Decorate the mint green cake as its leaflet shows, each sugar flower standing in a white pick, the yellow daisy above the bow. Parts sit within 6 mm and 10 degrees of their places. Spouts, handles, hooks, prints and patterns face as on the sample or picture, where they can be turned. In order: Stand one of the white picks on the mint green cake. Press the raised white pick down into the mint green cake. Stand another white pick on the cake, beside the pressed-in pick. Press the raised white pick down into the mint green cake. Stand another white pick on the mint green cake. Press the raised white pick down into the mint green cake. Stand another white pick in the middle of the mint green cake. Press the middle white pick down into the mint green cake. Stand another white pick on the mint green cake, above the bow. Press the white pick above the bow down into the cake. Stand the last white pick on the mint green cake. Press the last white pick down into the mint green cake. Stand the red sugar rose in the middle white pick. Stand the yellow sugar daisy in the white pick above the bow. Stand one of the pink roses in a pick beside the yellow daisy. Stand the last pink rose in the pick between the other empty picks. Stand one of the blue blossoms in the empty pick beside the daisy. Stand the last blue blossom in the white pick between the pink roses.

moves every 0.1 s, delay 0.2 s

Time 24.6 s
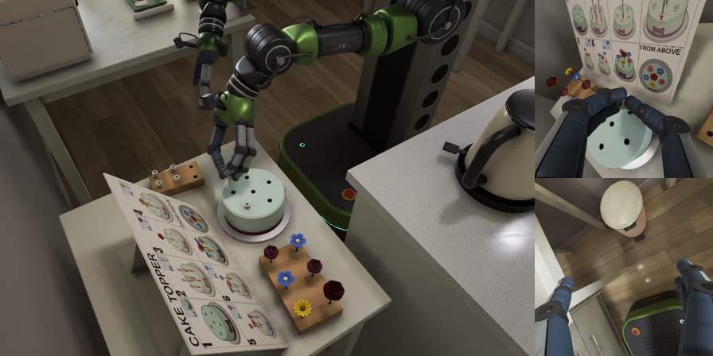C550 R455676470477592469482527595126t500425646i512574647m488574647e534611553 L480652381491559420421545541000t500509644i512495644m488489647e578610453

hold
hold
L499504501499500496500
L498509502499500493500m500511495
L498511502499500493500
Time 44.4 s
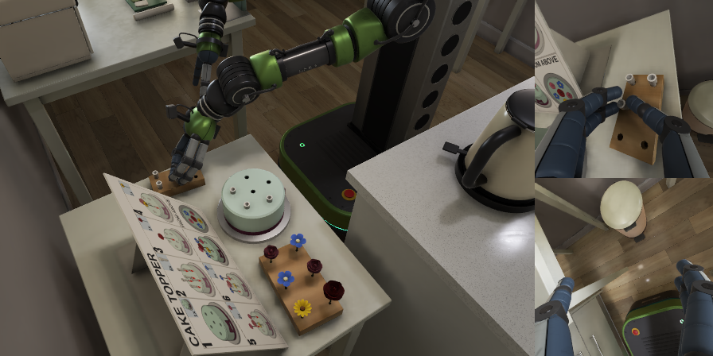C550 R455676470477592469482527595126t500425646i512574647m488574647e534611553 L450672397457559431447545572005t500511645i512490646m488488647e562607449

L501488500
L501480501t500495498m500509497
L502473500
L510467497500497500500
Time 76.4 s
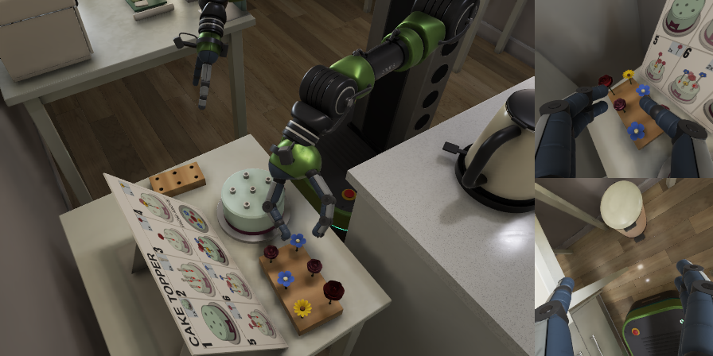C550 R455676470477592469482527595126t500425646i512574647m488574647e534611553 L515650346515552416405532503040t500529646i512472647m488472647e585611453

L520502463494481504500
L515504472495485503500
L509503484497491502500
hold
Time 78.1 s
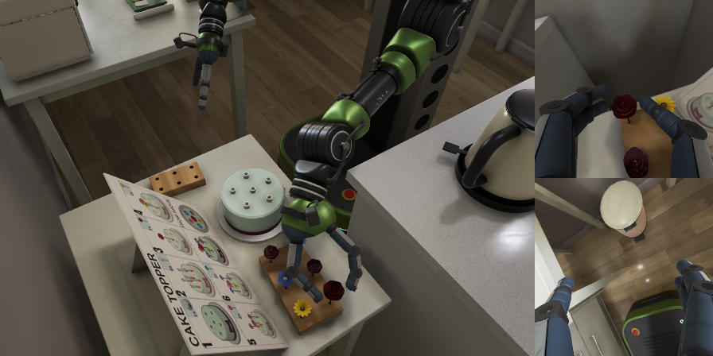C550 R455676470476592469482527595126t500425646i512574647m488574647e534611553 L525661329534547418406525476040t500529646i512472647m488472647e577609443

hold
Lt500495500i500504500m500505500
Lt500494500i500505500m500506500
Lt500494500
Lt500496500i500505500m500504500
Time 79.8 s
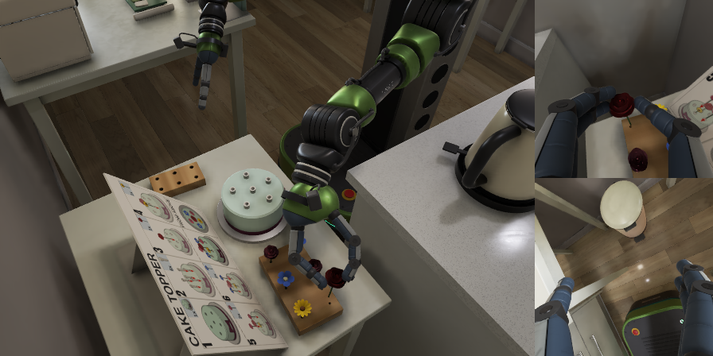C550 R455676470477592469482527595126t500425646i512574647m488574647e534611553 L524649330526547416405526485025t500521645i512482645m488476647e582610448

L479480530500524500500
L477483532500524500500
L476485533500524500500
L476487535500524501500
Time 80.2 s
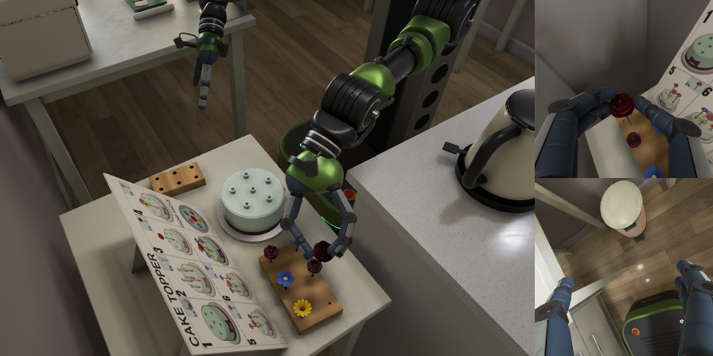C550 R455676470477592469482527595126t500425646i512574647m488574647e534611553 L518641339503548412404526511025t500521645i512483644m488476647e587611454

L476489536500524501500
L477491537500524501500
L478494537499524500500
L479496537499524500500
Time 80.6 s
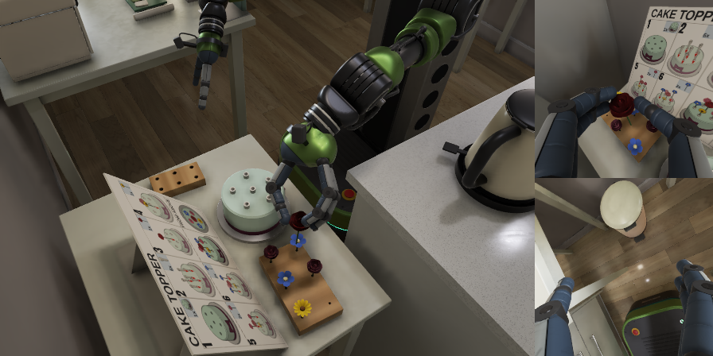C550 R455676470477592469482527595126t500425646i512574647m488574647e534611553 L509637350479548415410525536025t500521645i512483644m488476647e591611459

L480497538500524500500
L481499539500524501500
L481501539500524501500
L482503539500524501500
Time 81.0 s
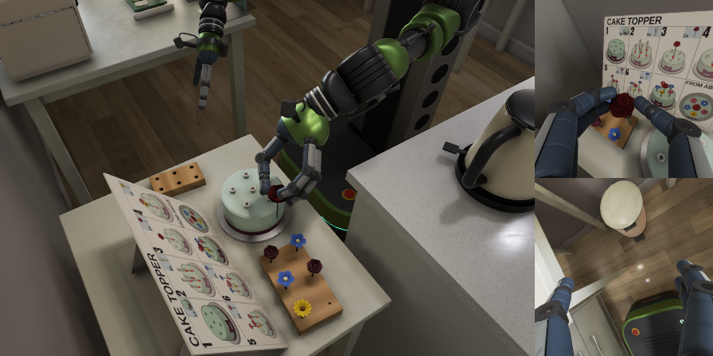C550 R455676470477592469482527595126t500425646i512574647m488574647e534611553 L501636362457548424424526559025t500521645i512483644m488476647e593611462

L483504538500523500500
L486505532500521500500
L489506525500517501500
L493504515500511501500
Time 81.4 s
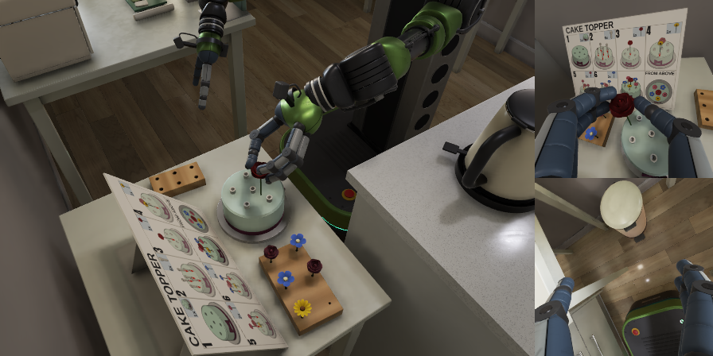C550 R455676470477592469482527595126t500425646i512574647m488574647e534611553 L494637375438547438442525577025t500521645i512483644m488476647e594611463

hold
L499500503500503500500
hold
hold
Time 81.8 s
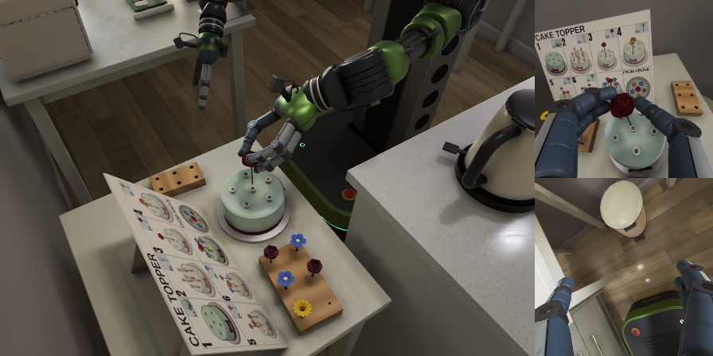C550 R455676470477592469482527595126t500425646i512574647m488574647e534611553 L491639381430547446452525584025t500521645i512483644m488476647e594611462

hold
L502503503498500500500
L502507505495500500500
L502509506
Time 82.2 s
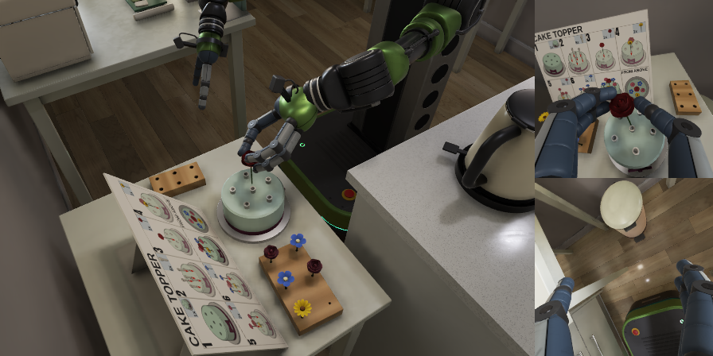C550 R455676470477592469482527595126t500425646i512574647m488574647e534611553 L491639381430547446453525584025t500521645i512483644m488476647e594611462

L501508504
L500508501
L500510500
L501513500
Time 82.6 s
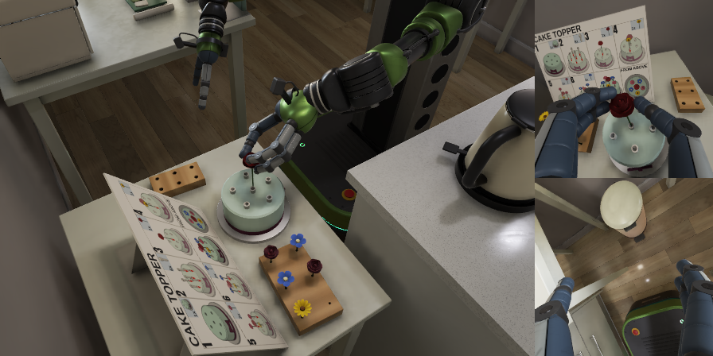C550 R455676470477592469482527595126t500425646i512574647m488574647e534611553 L491642382430545445453529583025t500521645i512483644m488476647e595611464

L501515501
L501514501t500495499i500500501m500511497
L501514501
L500510501
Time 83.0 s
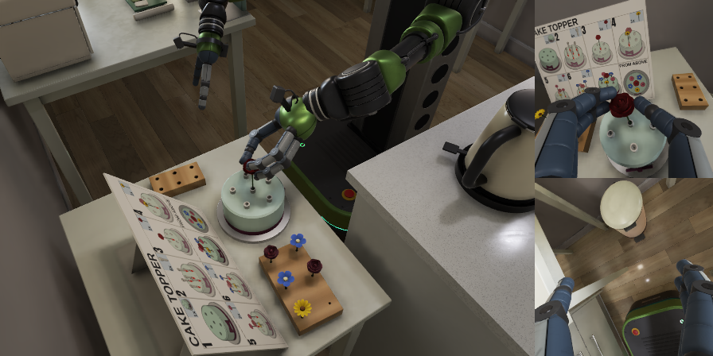C550 R455676470477592469482527595126t500425646i512574647m488574647e534611553 L491647382430545445453529583025t500521645i512482645m488476647e595611464

L500508500
L500504500
Lm500509497
hold
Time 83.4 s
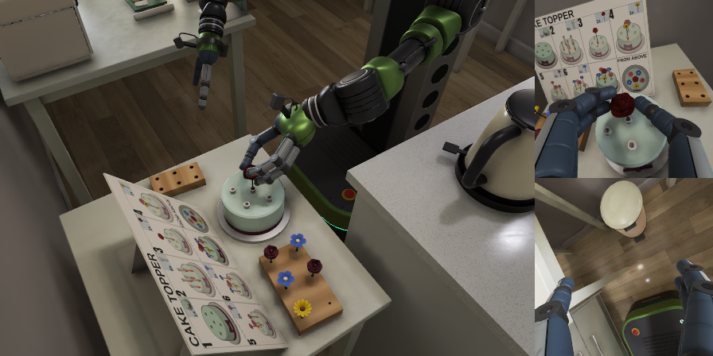C550 R455676470477592469482527595126t500425646i512574647m488574647e534611553 L491650382430545445453529583025t500522645i512482645m488476647e595611463

Lt500495499i500499500
hold
Lm500510497
Lt500497499m500505499
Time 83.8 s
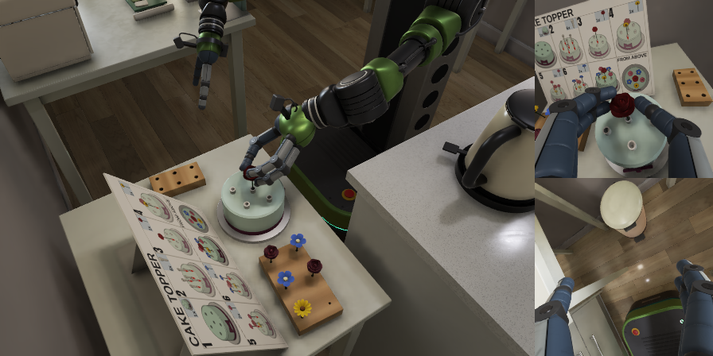C550 R455676470477592469482527595126t500425646i512574647m488574647e534611553 L491650382430545445453529583025t500522645i512482645m488476647e595611463

Lt500499500i500501500m500499500
Lt500501500i500499500m500498500
Lt500503500i500497500m500497500
Lt500504500i500496500m500497500
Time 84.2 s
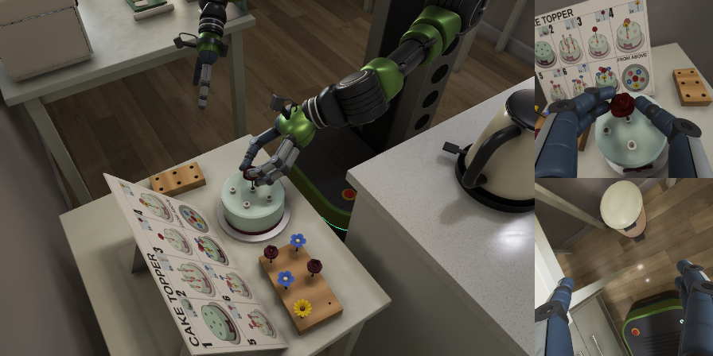C550 R455676470477592469482527595126t500425646i512574647m488574647e534611553 L491650382430545445453529583027t500522646i512482645m488475647e595611463

Lt500504500i500496500m500497500
Lt500503500i500495501m500499500
Lt500502500i500495501m500501500
hold
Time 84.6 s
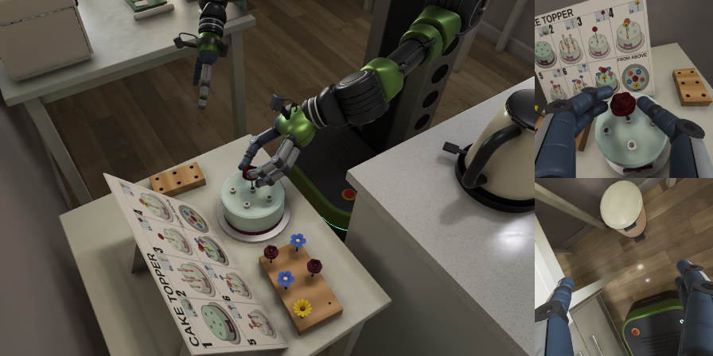C550 R455676470477592469482527595126t500425646i512574647m488574647e534611553 L491650382430545445453529583035t500527646i512477646m488472647e595611463

Lt500501500
hold
Li500499500
L501497501
L501494501
L501488501
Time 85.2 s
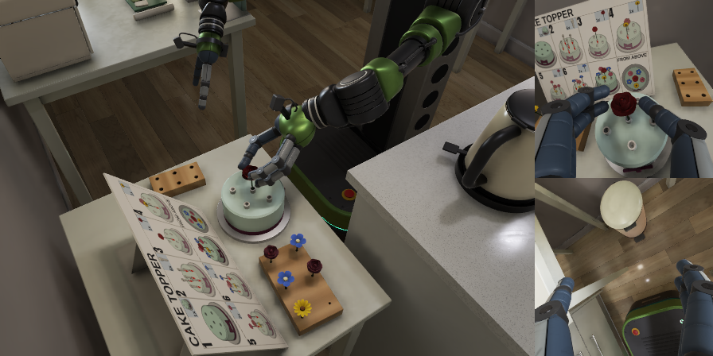C550 R455676470477592469482527595126t500425646i512574647m488574647e534611553 L491650382430545445453529583037t500528646i512474646m488473647e595611463

L501482500
L501478496500496500500
L502478489500490500500
L504481480501484500500
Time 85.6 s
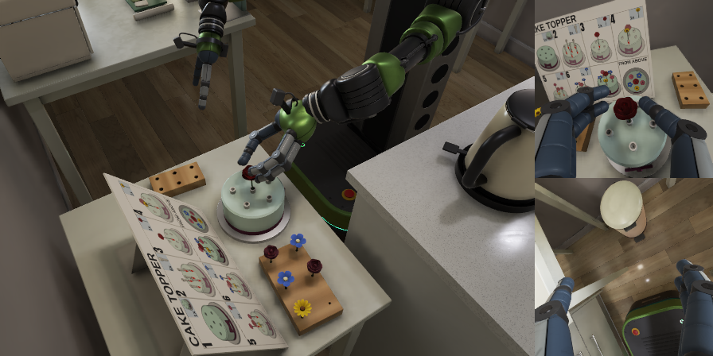C550 R455676470477592469482527595126t500425646i512574647m488574647e534611553 L492645382430545444452529583038t500528646i512473646m488473647e595611464

L507486470501481500500
L509492462501479500500
L510496457501478500500
L510501455502478500500
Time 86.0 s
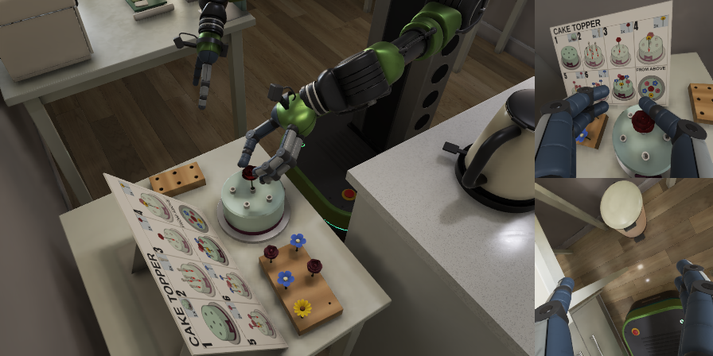C550 R455676470477592469482527595126t500425646i512574647m488574647e534611553 L494640373443546432437528572038t500528646i512473646m488473647e594611462

L511504454502478500500
L513506454501478500500
L514508455501478500500
L515511457501478500500
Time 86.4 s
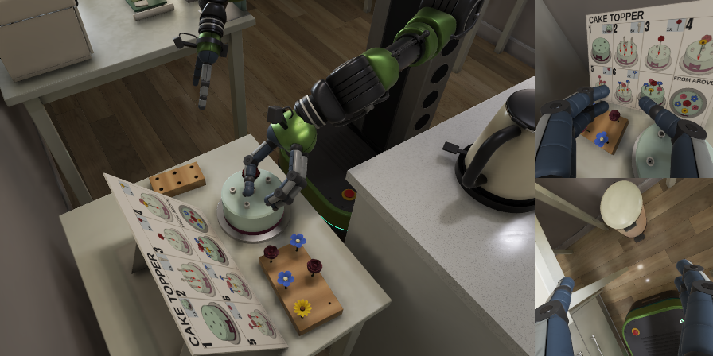C550 R455676470477592469482527595126t500425646i512574647m488574647e534611553 L498642357461547421421527555038t500528646i512473646m488473647e589611457

L516513457501478500500
L517515458501478500500
L518517458501479501500
L518518460501479501500
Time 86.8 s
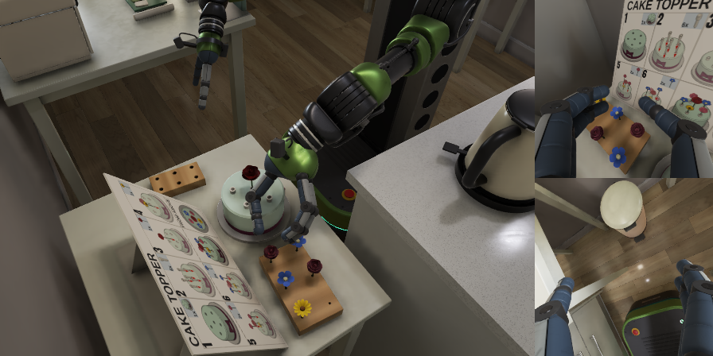C550 R455676470477592469482527595126t500425646i512574647m488574647e534611553 L503646342482548414409526534038t500528646i512473646m488473647e584611451

L517519461501479501500
L515518467501481501500
L511516475501484500500
L507512485501489500500
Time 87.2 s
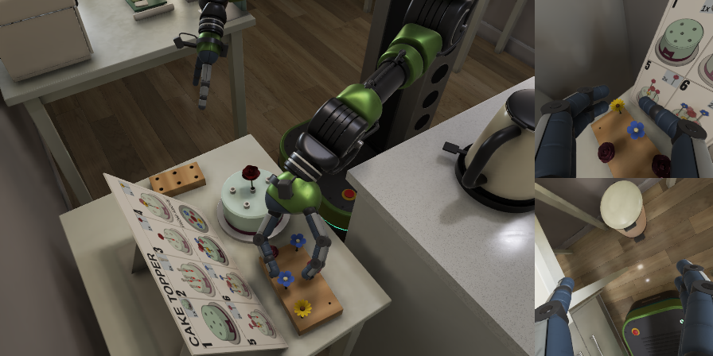C550 R455676470477592469482527595126t500425646i512574647m488574647e534611553 L510653329502549413404525512038t500528646i512473646m488473647e578609443

L504507493
L502502498
hold
hold
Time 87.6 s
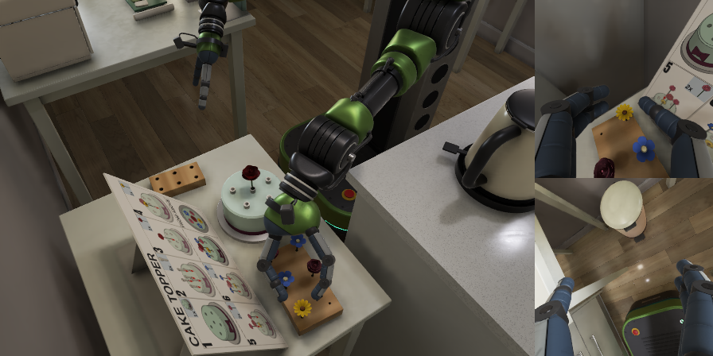C550 R455676470476592469482527595126t500425646i512574647m488574647e534611553 L512656325511550414403525502038t500528646i512473646m488473647e575608439

L502506498
L504512496
L504518496
L503519497
L501517499
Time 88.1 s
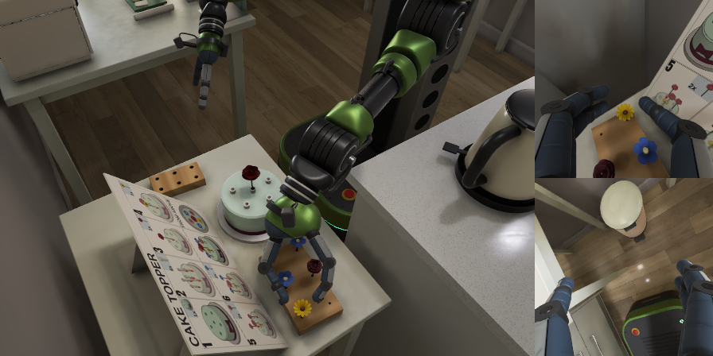C550 R455676470477592469482527595126t500425646i512574647m488574647e534611553 L512658324511550414403525502038t500528646i512473646m488473647e575608438

L501515500
hold
hold
L500501501
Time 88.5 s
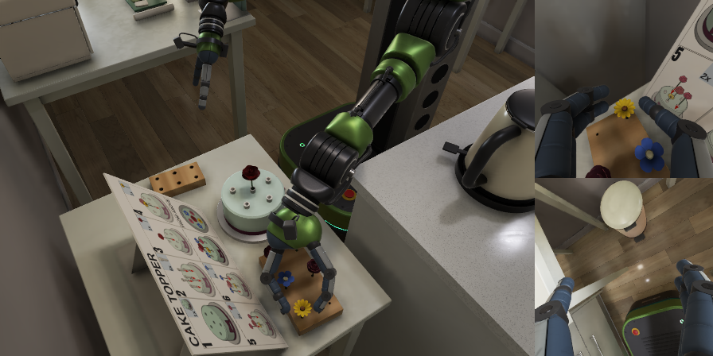C550 R455676470476592469482527595126t500425646i512574647m488574647e534611553 L513664323511550414403525502038t500528646i512473646m488473647e574607437

hold
hold
hold
hold
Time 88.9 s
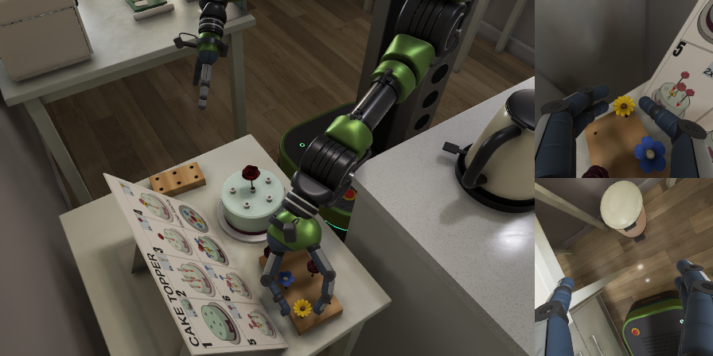C550 R455676470477592469482527595126t500425646i512574647m488574647e534611553 L513665323511550414403525502038t500528646i512473646m488473647e574607437

Lt500495500i500504500m500505500
Li500510500m500506500
Lt500495500
Lt500495500i500505500m500506500
Lt500495500i500503500m500505500
Lt500497499m500502499
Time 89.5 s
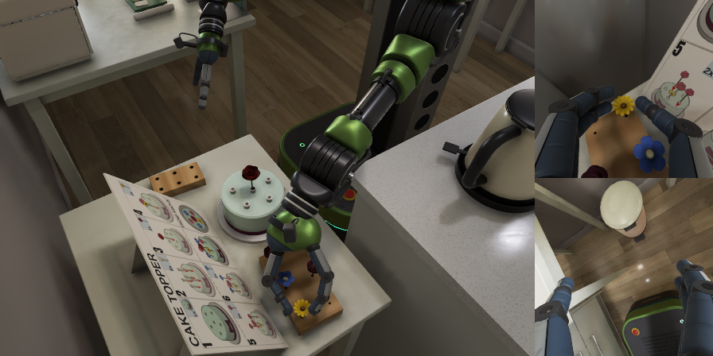C550 R455676470477592469482527595126t500425646i512574647m488574647e534611553 L513665323511550414403525502025t500523646i512482646m488479647e574607437

L501498501m500502499
L501497501t500499499
L501496501
L500495500i500501500m500503499
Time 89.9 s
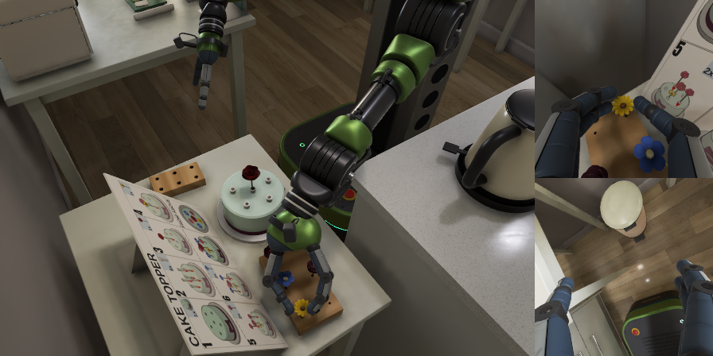C550 R455676470476592469482527595126t500425646i512574647m488574647e534611553 L513665323511550414403525502023t500521645i512483647m488479647e574607437

L500495500
hold
hold
hold
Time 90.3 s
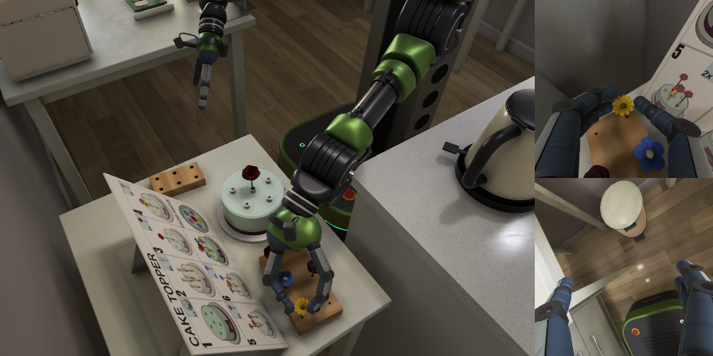C550 R455676470476592469482527595126t500425646i512574647m488574647e534611553 L513664323511550414403525502023t500521645i512484646m488479647e574607437

L501494501
L501489501
L501483501
L500478502
L499472506
